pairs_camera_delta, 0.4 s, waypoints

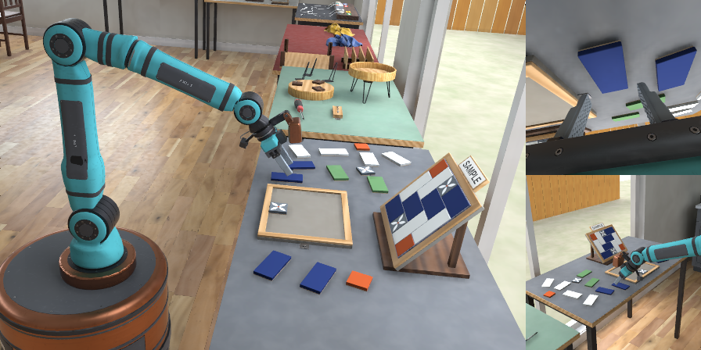R 79 -28 1592, 54 77 33, 6 -43 90, 67. Camera 710, 6 -90 -44

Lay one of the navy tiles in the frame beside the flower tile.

position x=-1 y=+20 z=+10
